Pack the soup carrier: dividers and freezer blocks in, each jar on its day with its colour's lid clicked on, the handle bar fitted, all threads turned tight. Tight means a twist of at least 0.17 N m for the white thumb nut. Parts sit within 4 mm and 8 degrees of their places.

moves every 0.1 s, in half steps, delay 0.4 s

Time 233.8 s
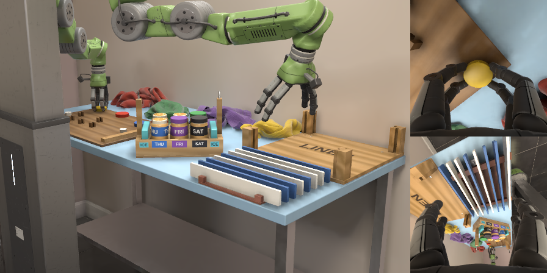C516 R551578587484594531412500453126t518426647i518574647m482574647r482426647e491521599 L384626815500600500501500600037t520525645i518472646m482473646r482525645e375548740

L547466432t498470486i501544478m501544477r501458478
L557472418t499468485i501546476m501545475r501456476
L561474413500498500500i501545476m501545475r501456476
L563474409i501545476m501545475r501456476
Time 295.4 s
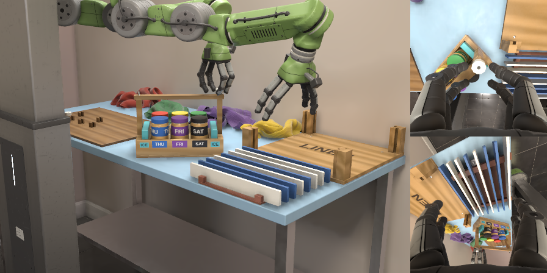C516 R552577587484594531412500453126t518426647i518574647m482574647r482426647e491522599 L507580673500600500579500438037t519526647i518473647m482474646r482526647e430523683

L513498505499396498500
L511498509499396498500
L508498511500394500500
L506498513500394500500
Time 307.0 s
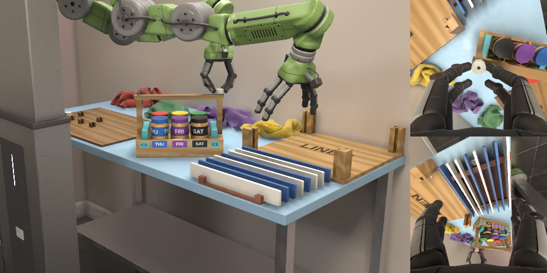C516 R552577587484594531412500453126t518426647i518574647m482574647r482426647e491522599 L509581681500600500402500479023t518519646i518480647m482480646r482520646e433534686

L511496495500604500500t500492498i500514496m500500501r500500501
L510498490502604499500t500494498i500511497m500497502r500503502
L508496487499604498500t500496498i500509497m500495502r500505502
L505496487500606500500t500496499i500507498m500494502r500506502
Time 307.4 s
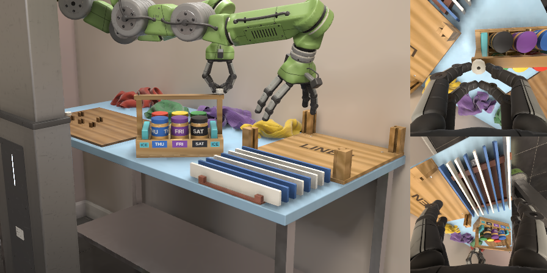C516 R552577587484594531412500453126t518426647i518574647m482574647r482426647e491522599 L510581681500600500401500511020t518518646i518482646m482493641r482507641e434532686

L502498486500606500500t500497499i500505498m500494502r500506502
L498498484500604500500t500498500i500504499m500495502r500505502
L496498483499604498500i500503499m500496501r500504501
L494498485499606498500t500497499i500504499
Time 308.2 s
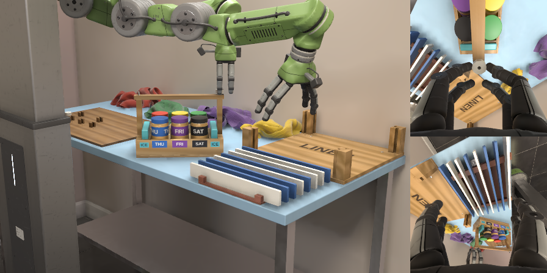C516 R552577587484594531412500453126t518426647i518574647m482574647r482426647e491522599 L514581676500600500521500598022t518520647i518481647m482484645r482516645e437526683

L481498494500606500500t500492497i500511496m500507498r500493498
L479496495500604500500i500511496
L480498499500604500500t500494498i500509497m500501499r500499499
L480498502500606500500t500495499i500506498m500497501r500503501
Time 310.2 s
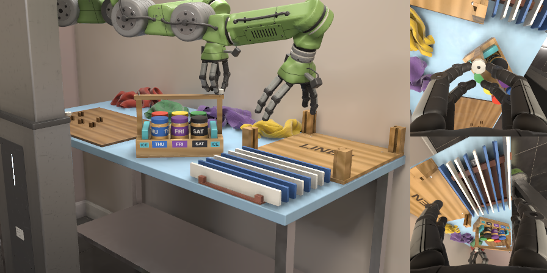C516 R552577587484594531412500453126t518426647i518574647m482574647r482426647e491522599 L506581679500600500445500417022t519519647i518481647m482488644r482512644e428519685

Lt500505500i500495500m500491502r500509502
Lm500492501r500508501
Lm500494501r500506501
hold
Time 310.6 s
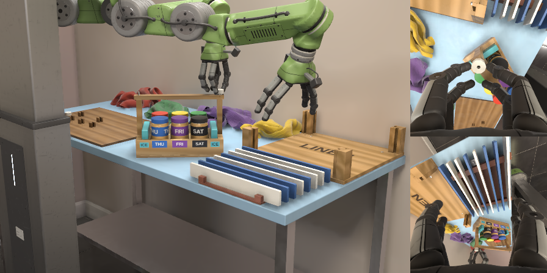C516 R551577587484594531412500453126t518426647i518574647m482574647r482426647e491522599 L506581679500600500444500417026t519521647i518479647m482485645r482515645e429519685

hold
L494498499500496500500
L495498496500478500500
L494498495500454500500
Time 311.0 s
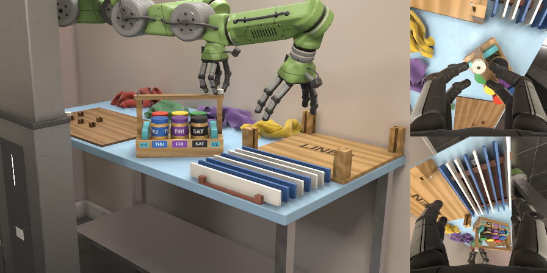C516 R552577587484594531412500453126t518426647i518574647m482574647r482426647e491522599 L506581679500600500444500417036t519526647i518474647m482476646r482525646e429519685

L493496490500428500500
L492498486500408500500
L496498483500398500500
L498500484500396500500
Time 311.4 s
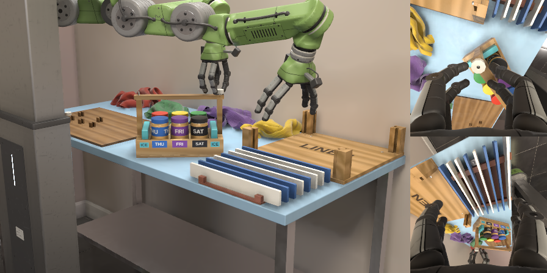C516 R552577587484594531412500453126t518426647i518574647m482574647r482426647e491522599 L506581679500600500454500411036t519526647i518474647m482475646r482526646e428520685

L504498485502396499500
L505498487500394500500
L508498487499394498500
L509498491500396500500
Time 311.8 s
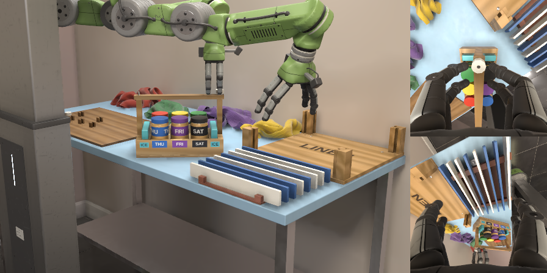C516 R551577587484594531412500453126t518426647i518574647m482574647r482426647e491522599 L505581676500600500521500402036t519526647i518474647m482474646r482526646e429523683

L511498495500396500500
L512498496500396500500
L512498499500396500500
L512498504502396499500
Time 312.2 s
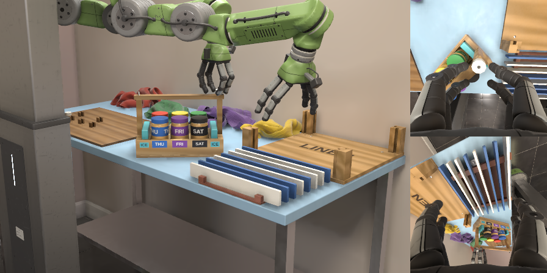C516 R552577587484594531412500453126t518426647i518574647m482574647r482426647e491522599 L507581673500600500579500438036t519526647i518474647m482474646r482526646e430525682

L512498506502394499500
L511498509499394498500
L508498511499396498500
L505498514500396500500
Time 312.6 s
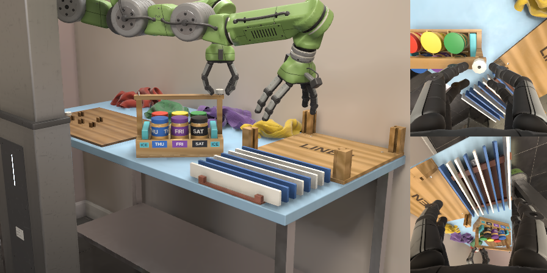C516 R552577587484594531412500453126t518426647i518574647m482574647r482426647e491522599 L510581672500600500599500511036t519526647i518474647m482474646r482526646e434525682

L503498515500396500500
L500498514500396500500
L496498515500394500500
L492498516500394500500
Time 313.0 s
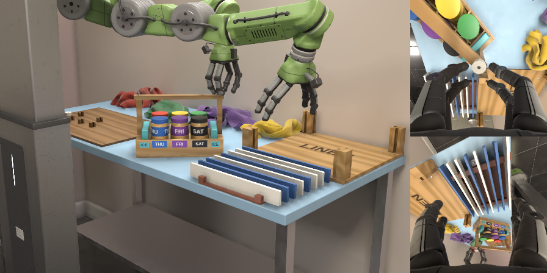C516 R552577587484594531412500453126t518426647i518574647m482574647r482426647e491522599 L514581674500600500554500584036t519526647i518474647m482474646r482526646e437526683

L490498517500396500500
L488498514500400500500
L489498508500418500500
L490498507500440500500
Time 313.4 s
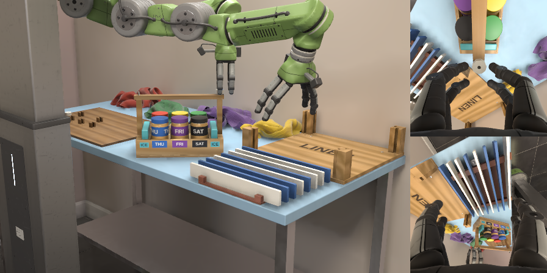C516 R552577587484594531412500453126t518426647i518574647m482574647r482426647e491522599 L514581678500600500478500598036t519526647i518474647m482474646r482526646e437527684

L493498505502468499500
hold
hold
hold
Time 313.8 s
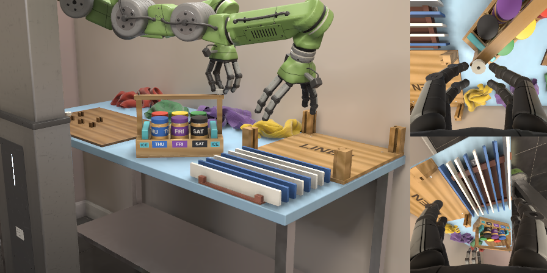C516 R552577587484594531412500453126t518426647i518574647m482574647r482426647e491522599 L513581680500600500422500563036t519526647i518474647m482474646r482526646e436530685

L497498500
L497500500t500497500i500504499m500502500r500498500
Lt500492500i500510499m500508500r500492500
Lt500488500i500512500m500511500r500489500
Lt500496499i500507499m500506499r500494499
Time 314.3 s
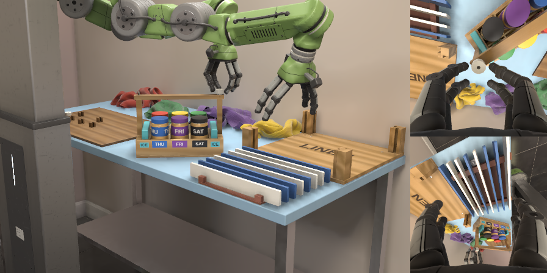C516 R552577587484594531412500453126t518426647i518574647m482574647r482426647e491522599 L513581681500600500417500556036t519526647i518474647m482474646r482526646e436530685

Lt500485494i500521491m500521491r500479491
Lt500474486i500537478m500534480r500466480
L497498500500502500500t500468481i500544470m500538474r500461474
L497496500500514500500i500543471m500528481r500472481
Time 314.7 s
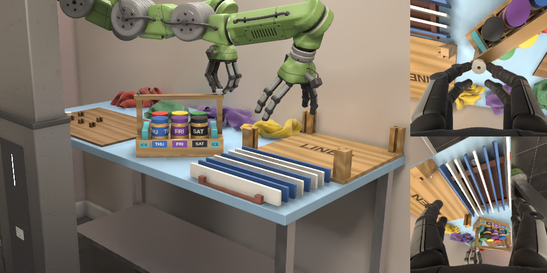C516 R552577587484594531412500453126t518426647i518574647m482574647r482426647e491522599 L513581681500600500417500556022t519519647i518481647m482483646r482517646e436530685

L500496497499528498500t499467482i500544471m500529481r500471481
L501496494499546498500i500545471
L503496493500556500500
L503496493500552500500
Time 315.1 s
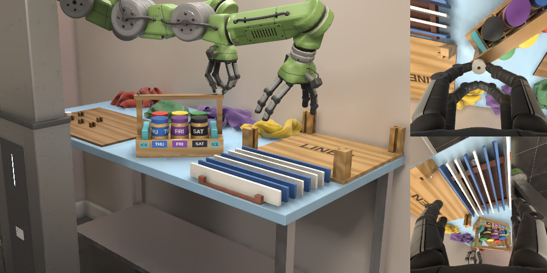C516 R552577587484594531412500453126t518426647i518574647m482574647r482426647e491522599 L513581680500600500420500559018t519517645i518483646m482495640r482505640e436530685

L501496494500538500500
L499496496500520500500
hold
L497496500
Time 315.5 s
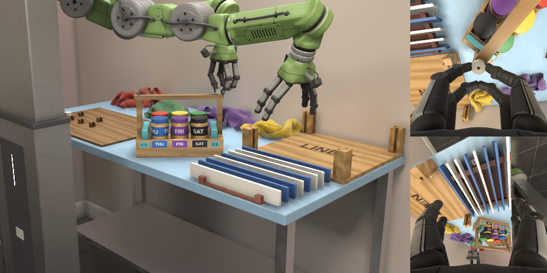C516 R551577587484594531412500453126t518426647i518574647m482574647r482426647e491522599 L514581679500600500446500584018t518517645i518483646m482495641r482505641e437529685

hold
L497496500500502500500
L498496497500518500500
L498496494500536500500
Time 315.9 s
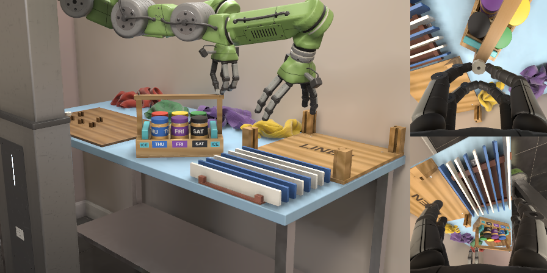C516 R552577587484594531412500453126t518426647i518574647m482574647r482426647e491522599 L514581679500600500454500589018t518517646i518483646m482495641r482505641e437528684

L500496490500558500500
L499496488500574500500
L497496490500568500500
L497496492500550500500
L497496495499526498500
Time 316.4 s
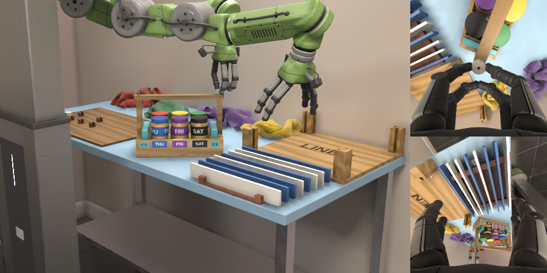C516 R552577587484594531412500453126t518426647i518574647m482574647r482426647e491522599 L514581678500600500467500594018t518517646i518483646m482495641r482505641e437528684

hold
L497496500500500500500
hold
Lt501468482i499545470m500530480r500471480
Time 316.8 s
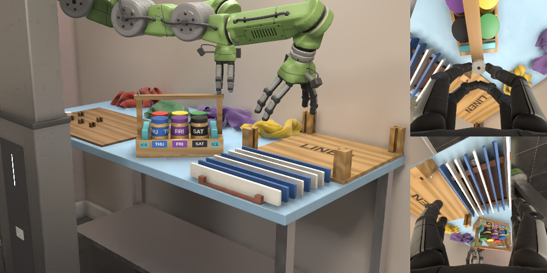C516 R552577587484594531412500453126t518426647i518574647m482574647r482426647e491522599 L514581676500600500516500599018t518517646i518483646m482495641r482505641e437527683

L497496500500502500500
L497496495500518500500
L495496493500536500500
L493496490500558500500
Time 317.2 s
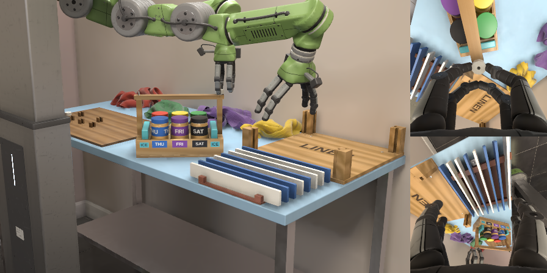C516 R552577587484594531412500453126t518426647i518574647m482574647r482426647e491522599 L514581676500600500517500598018t518517646i518483646m482495641r482505641e437527683

L490496490500574500500
L490496490500568500500
L491496494500550500500e499488496
L492496496500526500500
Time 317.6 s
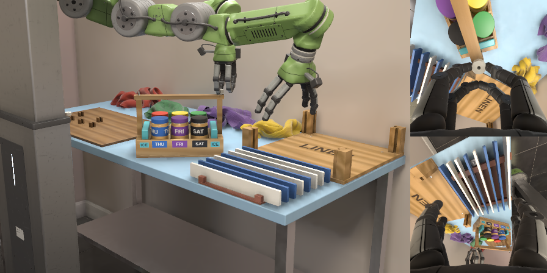C516 R552577587484594531412500453126t518426647i518574647m482574647r482426647e491522599 L514581675500600500531500595018t519517646i518483646m482495641r482505641e437526683

hold
hold
L493496497500518500500
L492496496500538500500
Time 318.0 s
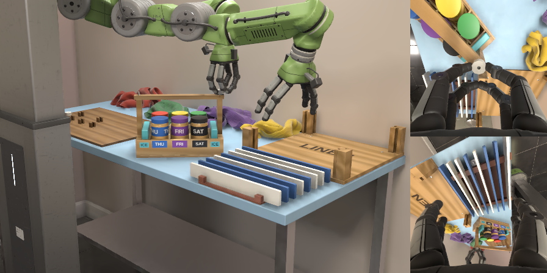C516 R552577587484594531412500453126t518426647i518574647m482574647r482426647e491522599 L513581674500600500571500571018t519517646i518483646m482495641r482505641e436526682

L488496494500560500500
L485496493502574499500
L485496496502568499500
L489496498500550500500
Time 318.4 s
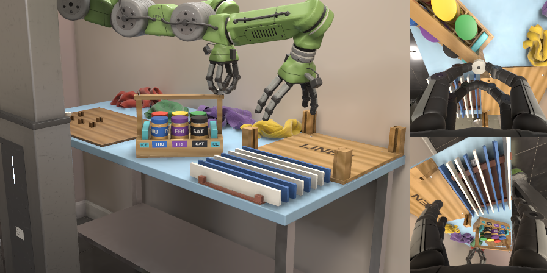C516 R552577587484594531412500453126t518426647i518574647m482574647r482426647e491522599 L513581673500600500579500561018t519517646i518483646m482495641r482505641e436525682

L492496499500526500500
hold
hold
L493496500500518500500
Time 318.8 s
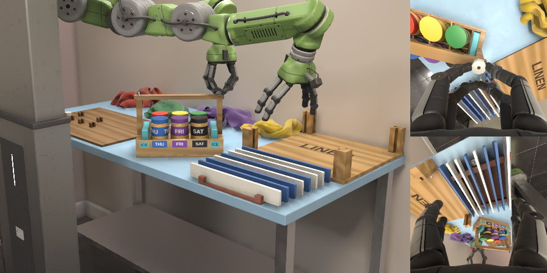C516 R552577587484594531412500453126t518426647i518574647m482574647r482426647e491522599 L511581672500600500599500517018t519517646i518483646m482495641r482505641e434526682

L490496500500538500500
L486496500500560500500
L484496502502574499500
L485496503502568499500
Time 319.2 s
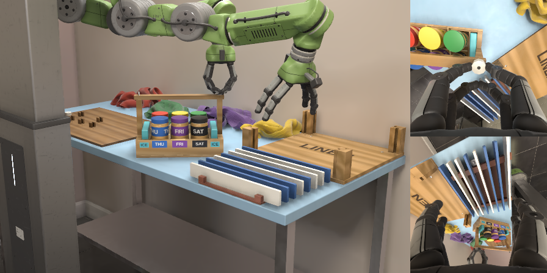C516 R552577587484594531412500453126t518426647i518574647m482574647r482426647e491522599 L510581672500600500600500508018t519517646i518483646m482495641r482505641e433526682

L490496503500550500500
L494496502500526500500
L496496501
hold
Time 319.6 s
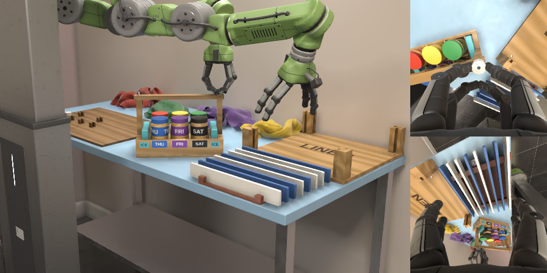C516 R552577587484594531412500453126t518426647i518574647m482574647r482426647e491522599 L508581672500600500593500463018t520517646i518483646m482495641r482505641e431526682

hold
hold
hold
L496494501
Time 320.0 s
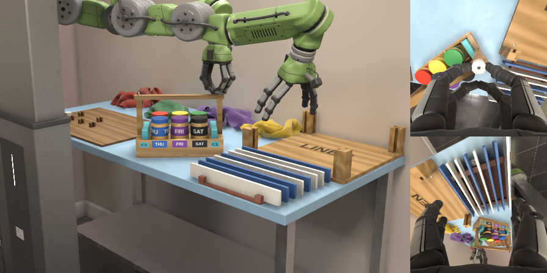C516 R552577587484594531412500453126t518426647i518574647m482574647r482426647e491522599 L508581673500600500586500448018t520517646i518483646m482495641r482505641e431525682

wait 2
L494494502500518500500
L491494504500538500500
L489494505502558499500
L489494508502570499500
L490494507502562499500
L492494506500546500500
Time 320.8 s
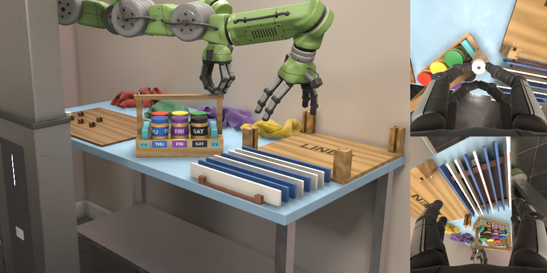C516 R552577587484594531412500453126t518426647i518574647m482574647r482426647e491522599 L507581673500600499581500441018t520517646i518483646m482495641r482505641e430525682

L495494503499526498500
hold
L496494501502504499500
hold
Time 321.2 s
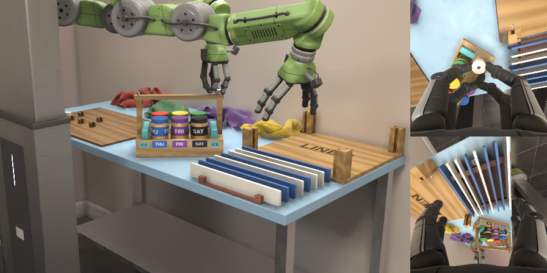C516 R552577587484594531412500453126t518426647i518574647m482574647r482426647e491522599 L506581675499600500545500410018t521517646i518483646m482495641r482505641e429524683

Lt497468482i501545469m500529479r500470479
Li501545469
Li502545469
Li502545469
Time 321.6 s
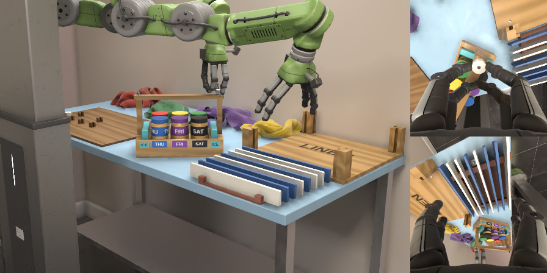C516 R552577587484594531412500453126t518426647i518574647m482574647r482426647e491522599 L506581675500600500541500409018t521517646i518483646m482495641r482505641e429524683

L494492499i502545469
Li502545469
Li502545469
Lt499468482i502545469
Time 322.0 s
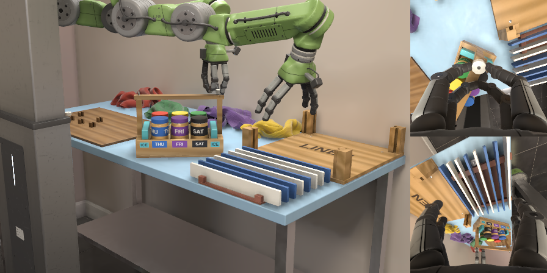C516 R552578587484594531412500453126t518426647i518574647m482574647r482426647e491522599 L506581675499600500541500409018t519517646i518483646m482495641r482505641e429524683

Li502545469
L496492501499508498500i502545469
L495494503499520498500i502545469
L493494505502538499500i502545469
L493492507502554499500i502545469
L494492509500554497500i502545469
L496494508500544497500i502545469
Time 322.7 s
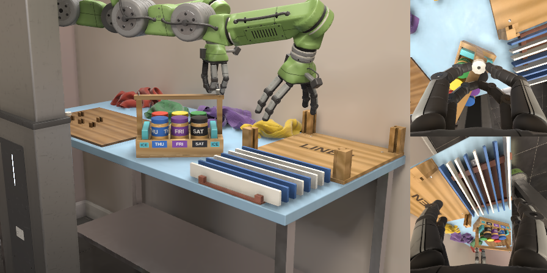C516 R552577587484594531412500453126t518426647i518574647m482574647r482426647e490522599 L506581675499600499538499407018t519517646i518483646m482495641r482505641e429524683

L496492505502530499500i502545469
Li502545469
Li502545469
L494494499499502498500i502545469
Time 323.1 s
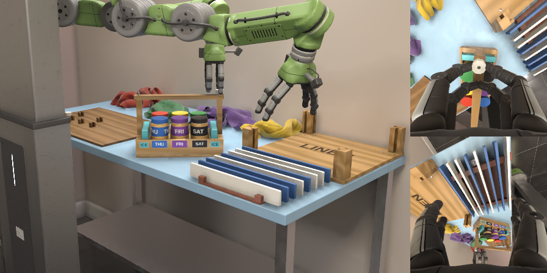C516 R552578587484594531412500453126t518426647i518574647m482574647r482426647e491522599 L505581677500600500501500400019t520517646i518483646m482495641r482505641e428523684

Li502545469
Lt499471484i502541472r500471480
L490496500t500482491i502527486m500518489r500481489
L490492500t500497499i500505499m500504499r500496499
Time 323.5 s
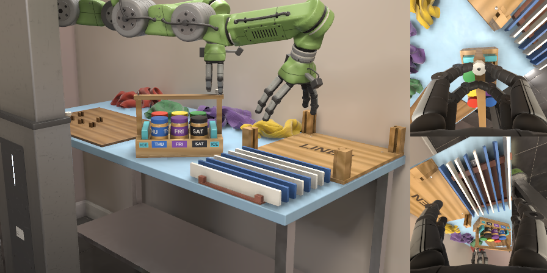C516 R552578587484594531412500453126t518426647i518574647m482574647r482426647e490522599 L506581677500600500495500400013t519515645i518486645m482495641r482505641e428522684

L492486499t500501500i500499500m500499500r500501500
L492478499t500501500m500499500r500501500
L492478499t500502499i500499499m500499499r500501499
L493480500t500508501i500492501m500489502r500510502
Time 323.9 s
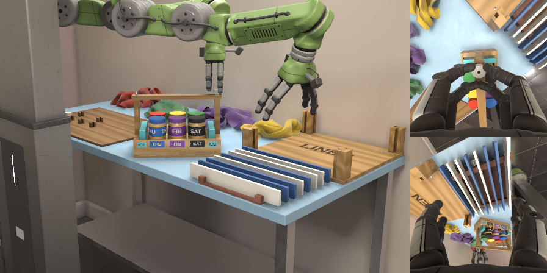C516 R552578587484594531412500453126t518426647i518574647m482574647r482426647e490522599 L506580677500600500494500400014t519515645i518486645m482495642r482505642e428522684

L498482501t500509501i500490501m500484503r500515503
L498490501i500490502m500484504r500516504
Lt500504501i500494501m500489503r500511503
Lt500502501r500506502
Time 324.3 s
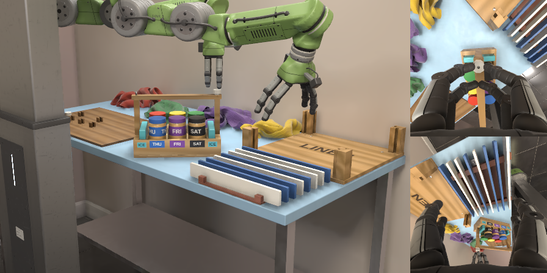C516 R551577587484594531412500453126t518426647i518574647m482574647r482426647e491522599 L505576677501600500495500400018t518518645i518484645m482491642r482509642e428520684

Lm500497501r500503501
Lt500501500i500499500
hold
Lr500501500
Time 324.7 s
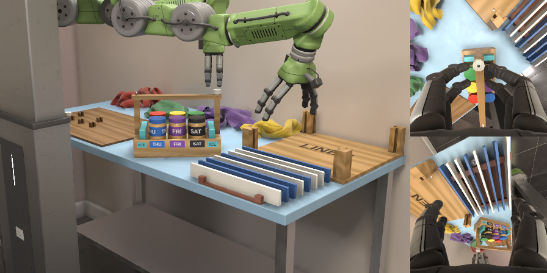C516 R552577587484594531412500453126t518426647i518574647m482574647r482426647e491522599 L505575677500600500495500400035t518525647i518475646m482475646r482525646e428519684

hold
L498500501
L498502501
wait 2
L490500497500486500500
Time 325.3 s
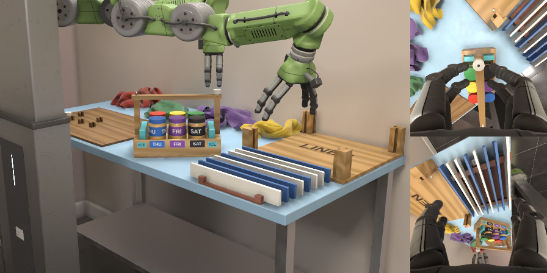C516 R552577587484594531412500453126t518426647i518574647m482574647r482426647e491522599 L505575677500600500495500400036t518526647i518474647m482474647r482526647e428519684

L485504493500474500500
L487512492500474500500
L489520495500478500500
L493522497
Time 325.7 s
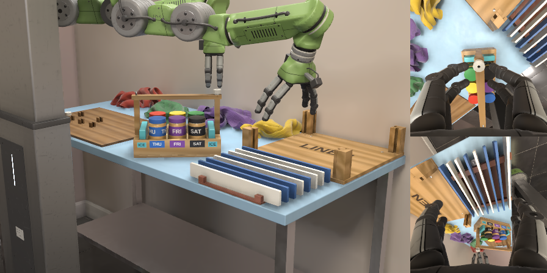C516 R552577587484594531412500453126t518426647i518574647m482574647r482426647e491522599 L506575677500600500495500400036t518526647i518474647m482474647r482526647e428520684

L494522499500496500500
L497514500
hold
hold
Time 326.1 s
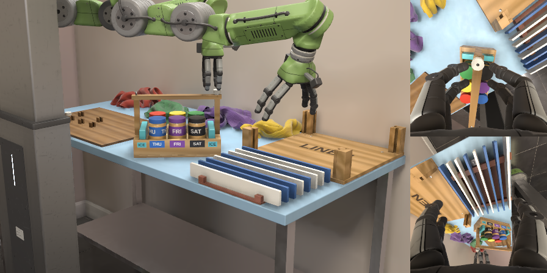C516 R551577587484594531412500453126t518426647i518574647m482574647r482426647e491522599 L503579676500600500514500401036t518526647i518474647m482474647r482526647e427523684

hold
L496496501
Lt500497500i500503500m500503500r500497500
Lt500492500i500508500m500509500r500492500
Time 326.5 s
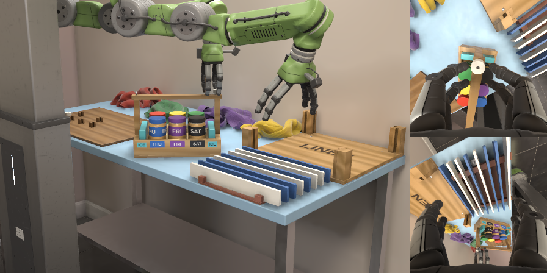C516 R552577587484594531412500453126t518426647i518574647m482574647r482426647e491522599 L504581676500600500515500401036t518526647i518474647m482474647r482526647e427524684

Lt500488500i500512500m500512500r500488500
Lt500492498i500512497m500512497r500488497
Lt500483492i500527487m500526487r500473487
Lt500472484i500541474m500537476r500463476
L497498500500502500500t500469482i500544471m500534476r500466476
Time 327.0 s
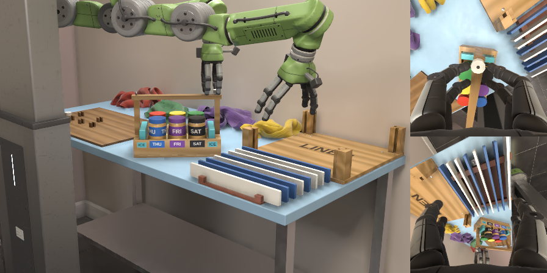C516 R552577587484594531412500453126t518426647i518574647m482574647r482426647e491522599 L503581676500600500515500401027t518521647i518478647m482479647r482522647e426524684

L496496501502516499500t500468482i500545471m500530479r500470480
L495496503500528497500m500530480
L496496505499534498500
L498496504500534500500
